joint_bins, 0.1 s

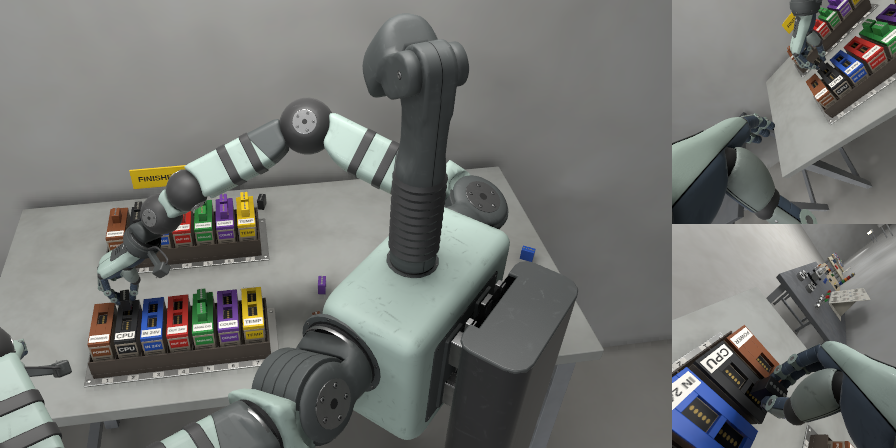R joints 114 -8 50 70 27 -9 -40, 576 123 975, 1 0 -100, 73 68 0, 11, tips 12 25 105, 21 48 106, 6 51 105, -8 36 47. L joints 156 80 42 106 66 -17 -89, 454 380 1073, 0 0 -100, -87 50 -1, 81, tips 13 27 93, 18 -105 93, 4 -106 95, -11 -106 91. Torso joints 755. Base. Camera -253 590 1873, 45 -62 -64, -81 -59 0

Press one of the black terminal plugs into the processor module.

126 128 128 128 128 130 130 0 128 128 128 128 128 128 128 128 128 128 128 128 128 128 128 128 128 128 128 255 128 128 128 128 128 128 128 128 128 128 128 128 128 128 128 128
